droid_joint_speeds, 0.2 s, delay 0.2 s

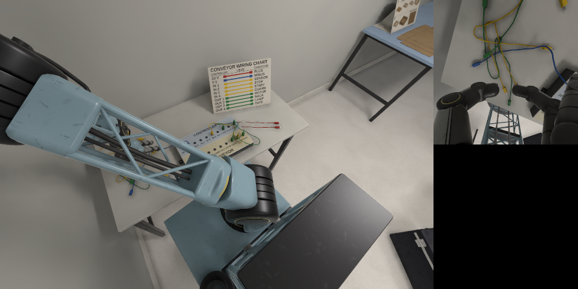R joints -53 42 -33 123 51 28 50, 545 230 154, 1 2 -100, 33 -94 -1, 23, tips 0 -24 158, 30 124 157, 0 22 160, -30 125 157. Torso joints 632. Base. Head -37 58. Camera -5 161 969, 43 -32 -85, -60 -80 0

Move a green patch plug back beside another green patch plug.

[-0.02, 0.48, 0.07, -0.41, 0.25, 0.38, 0.71, 0.85, 0.000, 0.000, 0.000, 0.000, 0.000, 0.000, 0.000, 0.000, 0.000, 0.000, 0.000, 0.000, 0.007, 0.000, 0.000, 0.00, 0.00, 0.00]
